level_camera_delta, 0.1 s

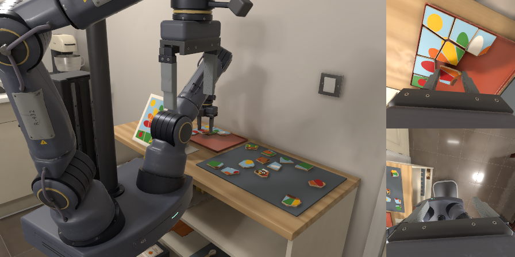R -1 133 529, 0 100 0, -55 0 -84, 110. L 68 544 1458, 0 100 -1, 84 0 -54, 54. Base. Camera 587, 1 35 94, 100 -2 0

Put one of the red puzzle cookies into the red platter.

R500500500 L494507510501495500495
